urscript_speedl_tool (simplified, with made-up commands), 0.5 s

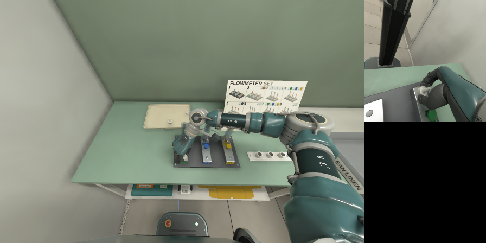R 7 567 251, 1 100 0, -72 1 -69, 19, tips 16 28 125, 24 62 126, 6 62 125, -10 43 56, -22 42 51. Base. Camera 1478, 0 77 64, 100 0 0

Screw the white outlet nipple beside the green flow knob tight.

speedl(in_tool([-0.001, 0.001, 0.001, -0.01, 0.00, 1.02]), a=5)
rq_move(189)
set_thumb([-0.001, -0.035, 0.008])
set_index([0.003, 0.024, 0.006])
set_middle([0.000, 0.015, 0.003])
set_ring([0.000, 0.000, 0.000])
set_little([0.000, 0.000, 0.000])
set_base([0.000, 0.000, 0.000])
